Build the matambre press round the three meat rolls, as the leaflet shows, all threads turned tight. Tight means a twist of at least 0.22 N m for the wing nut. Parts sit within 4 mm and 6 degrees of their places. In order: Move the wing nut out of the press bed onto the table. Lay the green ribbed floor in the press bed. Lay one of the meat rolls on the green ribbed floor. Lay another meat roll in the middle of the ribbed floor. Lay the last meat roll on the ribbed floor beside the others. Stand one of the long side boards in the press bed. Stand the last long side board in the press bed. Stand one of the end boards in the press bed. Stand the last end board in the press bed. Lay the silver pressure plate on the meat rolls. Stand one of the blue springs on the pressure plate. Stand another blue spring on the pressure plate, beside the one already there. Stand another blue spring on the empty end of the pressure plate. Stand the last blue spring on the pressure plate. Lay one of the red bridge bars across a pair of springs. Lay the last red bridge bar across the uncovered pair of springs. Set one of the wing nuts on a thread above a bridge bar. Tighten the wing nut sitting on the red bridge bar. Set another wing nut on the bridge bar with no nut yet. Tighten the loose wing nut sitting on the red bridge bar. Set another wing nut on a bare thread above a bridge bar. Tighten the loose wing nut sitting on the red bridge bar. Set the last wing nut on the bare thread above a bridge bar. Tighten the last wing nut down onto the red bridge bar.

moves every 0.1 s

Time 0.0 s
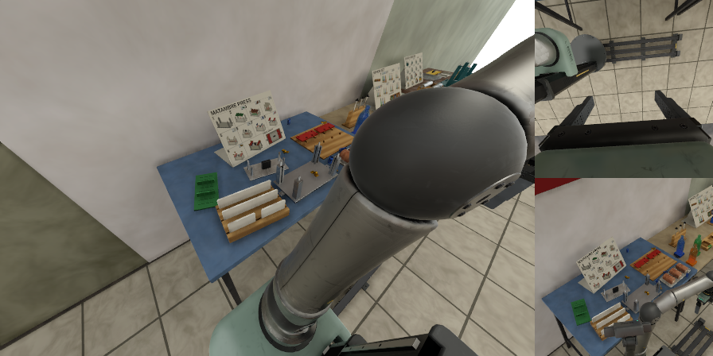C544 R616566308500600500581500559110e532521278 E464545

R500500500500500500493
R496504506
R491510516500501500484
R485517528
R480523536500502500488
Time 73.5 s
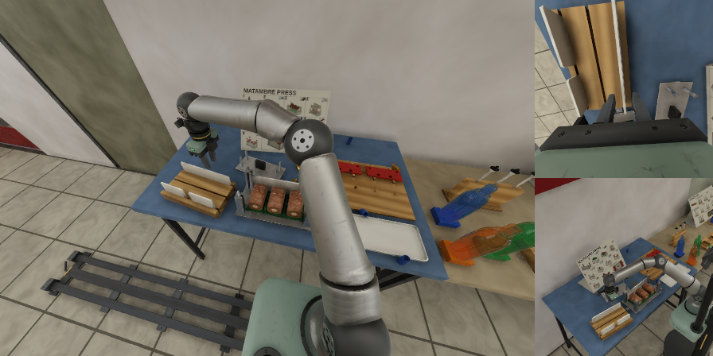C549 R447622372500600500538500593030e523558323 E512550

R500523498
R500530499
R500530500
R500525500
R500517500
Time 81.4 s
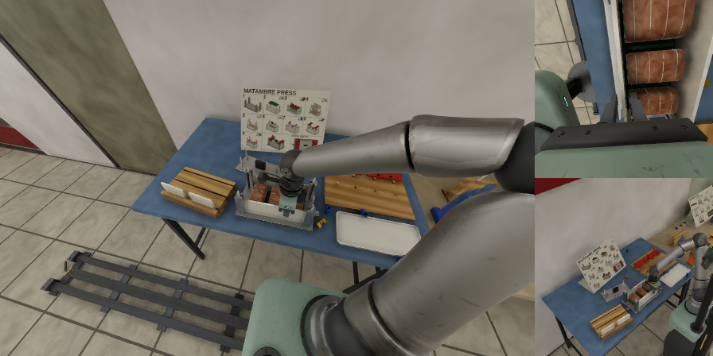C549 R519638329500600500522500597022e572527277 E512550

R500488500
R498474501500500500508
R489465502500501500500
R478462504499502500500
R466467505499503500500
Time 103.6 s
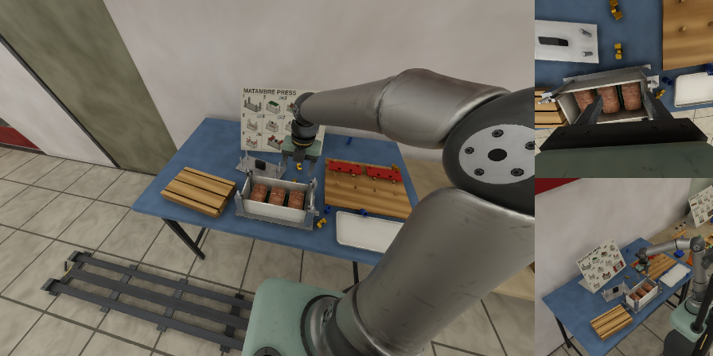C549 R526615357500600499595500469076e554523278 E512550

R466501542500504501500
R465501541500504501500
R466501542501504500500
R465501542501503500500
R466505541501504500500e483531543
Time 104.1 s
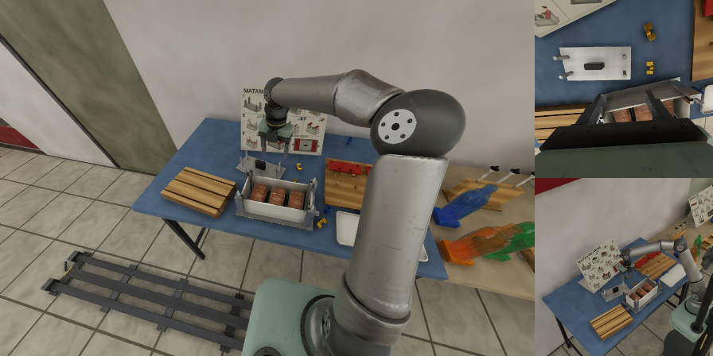C549 R507615381500600499593500462076e551536304 E512550

R470516537501504500500
R474528532501504500500
R480536524500503500500
R487537516500502500500
R494529508
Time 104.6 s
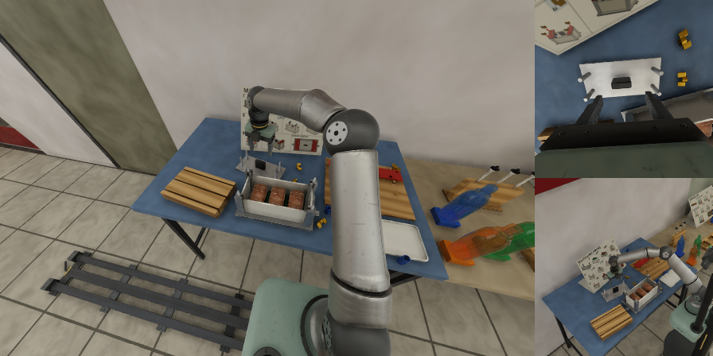C549 R494630396500600499590499456076e541553322 E512550

R499518503
R500508500
R500503500
hold
hold
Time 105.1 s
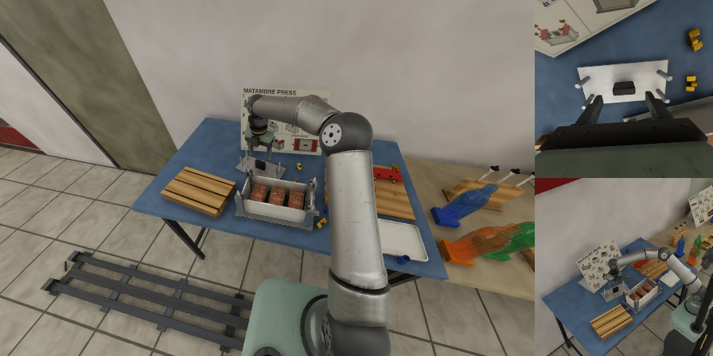C549 R494635397500600499590500456076e541554323 E512550

R500512499
R500524499
R500530500
R500530500
R499525500e503509507
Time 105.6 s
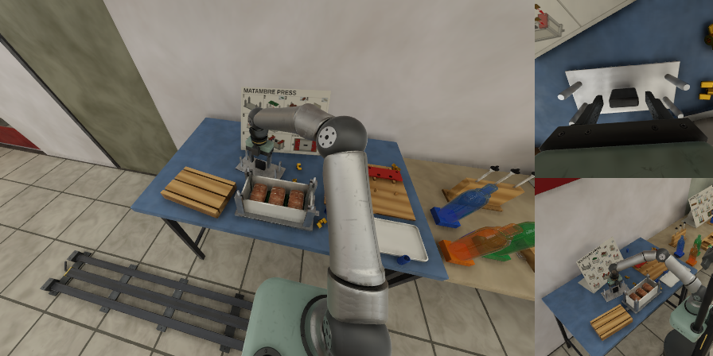C549 R494648397500600499590499456076e541558326 E512550

R500517500
R500508500
hold
hold
R501499500501500500460
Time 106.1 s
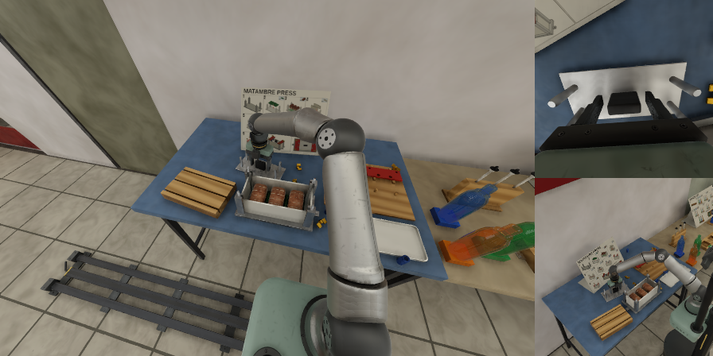C549 R494652397500600500590500456076e541560327 E512550

R500500500500500500460
R500500500500500500460
hold
hold
hold
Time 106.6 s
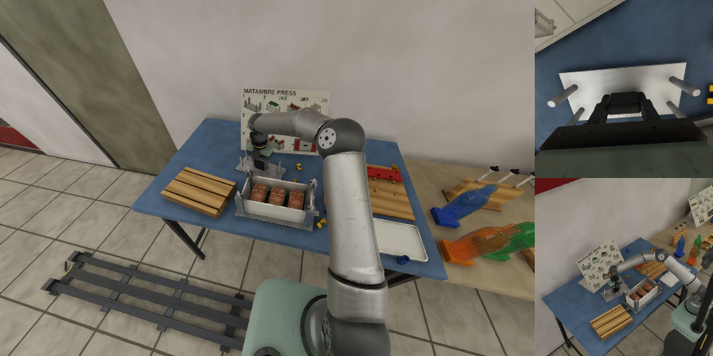C549 R494652397500600500590500456049e541560327 E512550

R500500500500500500460
R500500500500500500490
R500500500500500500490
R500500500500500500490
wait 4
R500487500
R500472499
R501455496500499500500
R503446492500497500500
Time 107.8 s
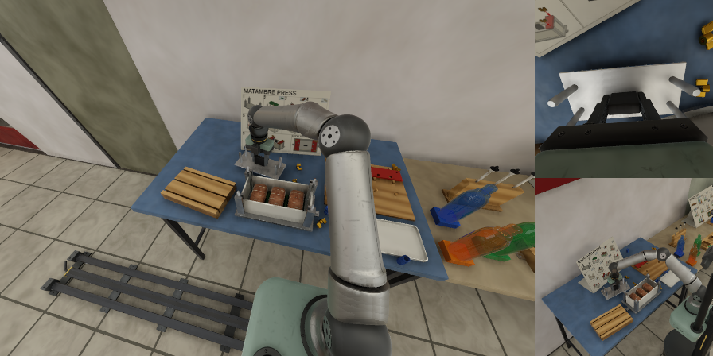C549 R494641396500600500590500457050e542555324 E512550

R504444490500496500500
R504445488500496500500e508479481
R507451480500495500500e511476476
R510457470500495500500
R513469460500495500500
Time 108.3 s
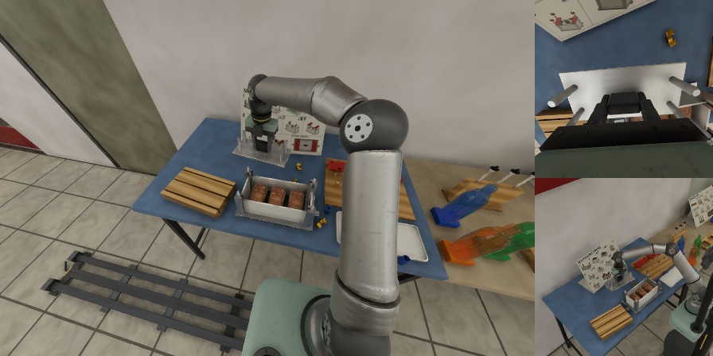C549 R498614386500600500594500465050e546541311 E512550

R516482454500495500500
R517491450500496500500
R517496448500496500500
R517500448499496500500
R517503450499496500500
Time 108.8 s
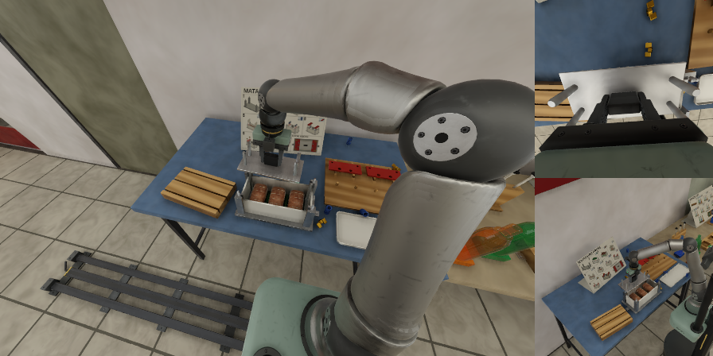C549 R506610359500600501596501473050e550525284 E512550

R514513459500497499500
R511522469500498499500
R506521483499498500500
R502514494
R500507500
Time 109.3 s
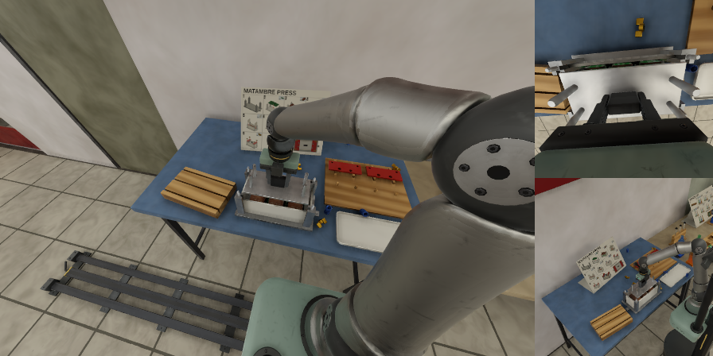C549 R511619345500600500597500478050e548521273 E512550

hold
hold
hold
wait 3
R500505500e505502505
R500511500500501500500
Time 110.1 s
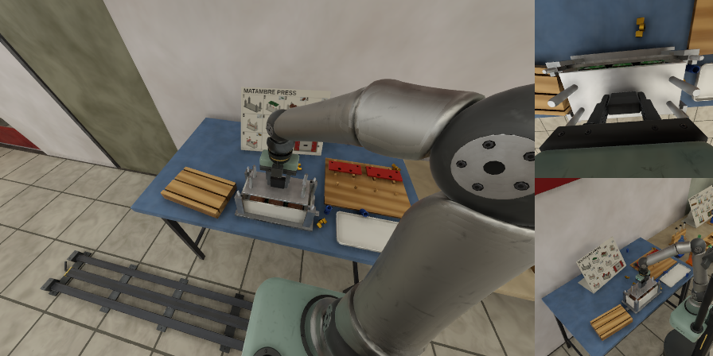C549 R511621345500600500597500478050e549521274 E512550

R500512500
R499510499
R500505499
hold
R500498500
